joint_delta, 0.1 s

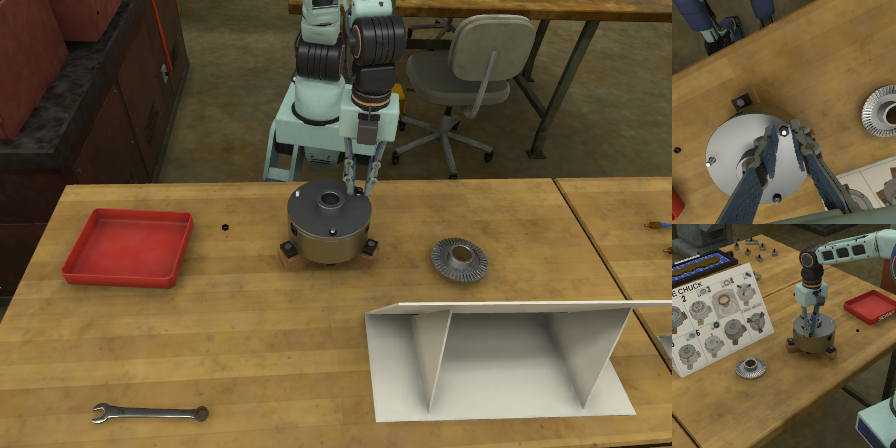R joints 1 9 24 106 -4 66 -160, 422 149 1006, 0 0 -100, -8 100 0, 20. Torso joints 273. Base. Camera 1079 175 1583, -68 -7 -73, -16 99 6

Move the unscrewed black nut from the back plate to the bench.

R478498475501505499760500
